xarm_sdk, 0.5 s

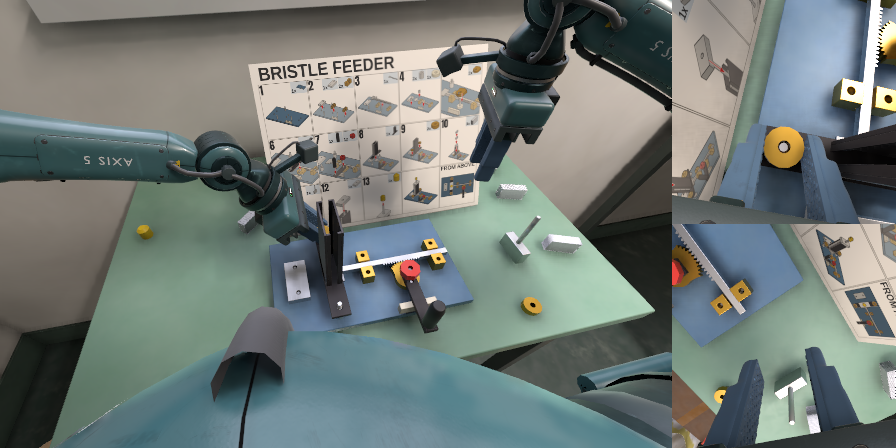R 400 -301 981, 0 0 -100, 94 -34 0, 32. L 422 -58 859, 0 -58 -82, -100 0 0, 27. Base. Head -12 50. Camera 105 -16 1256, 63 -13 -77, -21 -98 0
right.set_servo_cartesian([399.7, -300.9, 981.4, -179.8, 0.1, 69.9])
right.set_gripper_position(250)
left.set_servo_cartesian([422.2, -57.9, 858.5, -180.0, -35.2, -90.2])
left.set_gripper_position(211)
base.move(0.0, 0.0, 0.0)
head.move(-12.1, 49.9)

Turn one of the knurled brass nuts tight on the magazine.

right.set_servo_cartesian([400.0, -300.5, 981.5, -179.8, 0.1, 69.9])
left.set_servo_cartesian([423.0, -57.9, 858.5, -179.9, -35.2, -105.4])
left.set_gripper_position(0)
base.move(-0.1, 0.0, 0.0)
